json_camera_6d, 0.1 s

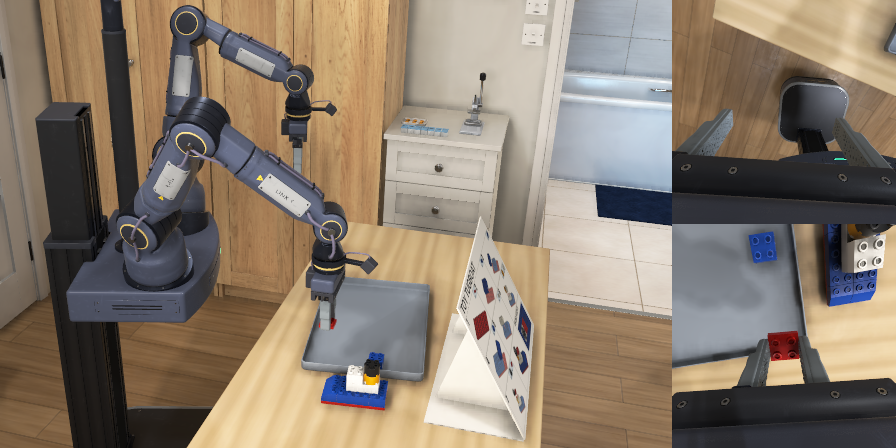R -17 200 1638, -2 91 41, -23 40 -89, 31. L -102 -170 2107, -3 91 42, 2 42 -91, 110. Camera 1798, 2 -91 -42
{"right": {"position": [-0.017, 0.200, 1.638], "rotation": [0.973, 0.112, -0.203, -0.231, 0.400, -0.887], "gripper": 0.031}, "left": {"position": [-0.102, -0.170, 2.107], "rotation": [0.999, 0.014, 0.032, 0.023, 0.419, -0.908], "gripper": 0.110}}

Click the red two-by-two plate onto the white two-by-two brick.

{"right": {"position": [0.006, 0.212, 1.592], "rotation": [0.980, 0.103, -0.169, -0.196, 0.404, -0.894], "gripper": 0.000}, "left": {"position": [-0.102, -0.170, 2.107], "rotation": [0.999, 0.014, 0.032, 0.023, 0.419, -0.908], "gripper": 0.110}}
